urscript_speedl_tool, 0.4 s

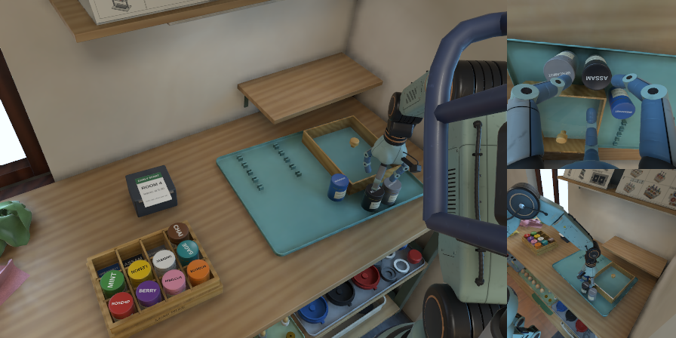R 412 860 844, -1 100 0, -100 -1 -6, 65, tips 0 -40 146, 35 20 147, -35 20 146. Base. Camera 974, 4 71 71, 100 -5 0

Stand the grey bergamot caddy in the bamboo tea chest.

speedl(in_tool([-0.034, -0.127, 0.030, 0.00, 0.00, -0.03]), a=5)
rq_move(138)
set_thumb([0.000, 0.000, 0.000])
set_index([0.000, 0.000, 0.000])
set_middle([0.000, 0.000, 0.000])
set_base([0.000, 0.000, 0.000])
